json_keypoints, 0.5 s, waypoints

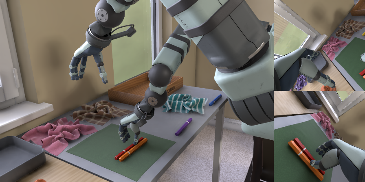R 491 42 774, 1 -1 -100, 100 4 1, 29, tips 13 19 105, 17 60 106, 3 60 105, -11 61 102. L 524 159 1024, 0 0 -100, -100 0 0, 81, tips 13 10 103, 18 -89 104, 3 -89 105, -11 -90 102. Base. Camera 13 657 1223, 55 -77 -33, -82 -57 -4
{"right": {"points": [489.8, 43.2, 893.8, 467.0, 41.4, 773.5, 515.7, 43.2, 774.1], "thumb": [12.9, 18.5, 104.6], "index": [17.3, 59.8, 105.7], "middle": [2.9, 59.8, 104.8], "ring": [-10.9, 60.5, 102.0]}, "left": {"points": [524.4, 159.5, 1144.5, 473.9, 159.5, 1024.6, 574.5, 159.5, 1024.4], "thumb": [12.6, 10.3, 103.3], "index": [17.7, -89.0, 104.3], "middle": [3.4, -89.5, 105.3], "ring": [-10.6, -90.1, 102.1]}, "base": [0.0, 0.0, 0.000]}

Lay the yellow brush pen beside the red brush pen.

{"right": {"points": [560.0, -68.0, 938.2, 535.8, -70.0, 817.9, 587.1, -68.4, 818.5], "thumb": [12.8, 17.2, 104.6], "index": [17.3, 61.5, 105.7], "middle": [2.9, 62.1, 105.5], "ring": [-10.9, 61.7, 102.0]}, "left": {"points": [524.4, 158.7, 1144.7, 473.9, 158.7, 1024.8, 574.5, 158.7, 1024.5]}}
